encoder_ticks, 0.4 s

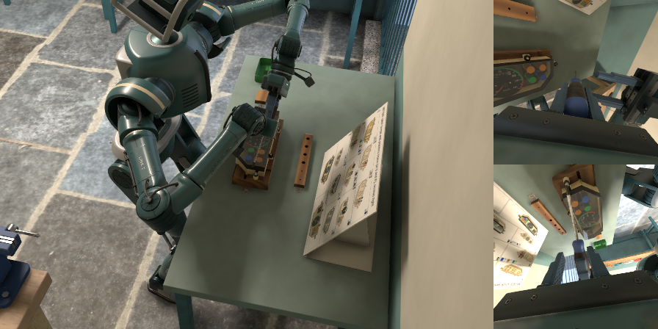R joints 81 55 -61 123 -68 72 -20, 362 -80 252, 0 67 -74, -100 1 1, 42. L joints 102 41 -89 121 -68 48 -103, 358 -22 241, -1 -71 -71, 0 -71 71, 29. Torso joints 382. Base. Camera 668 -1096 1256, -22 64 -74, 93 35 3
2967,2671,1358,3453,1280,2862,1818,42,3213,2515,1032,3428,1274,2599,876,29,382,0,0,2048

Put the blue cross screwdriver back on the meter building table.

2965,2646,1338,3471,1241,2841,1874,42,3213,2515,1032,3428,1274,2599,876,0,382,0,0,2048
